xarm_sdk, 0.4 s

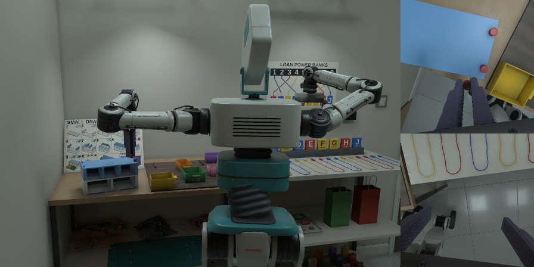R 420 -300 1138, 0 0 -100, 0 -100 0, 128. L 211 529 1031, 0 -1 -100, 75 -67 1, 14. Base. Camera -1283 133 1416, 98 5 -19, 6 -100 1
right.set_servo_cartesian([419.6, -300.4, 1138.1, -179.9, 0.0, 0.0])
right.set_gripper_position(850)
left.set_servo_cartesian([210.9, 528.8, 1030.8, 179.5, 0.2, 48.3])
left.set_gripper_position(90)
base.move(0.0, 0.0, 0.0)

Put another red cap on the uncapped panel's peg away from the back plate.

right.set_servo_cartesian([419.6, -300.4, 1138.2, -180.0, 0.0, 0.0])
left.set_servo_cartesian([178.2, 621.3, 1040.0, 179.9, -0.1, 62.9])
left.set_gripper_position(0)
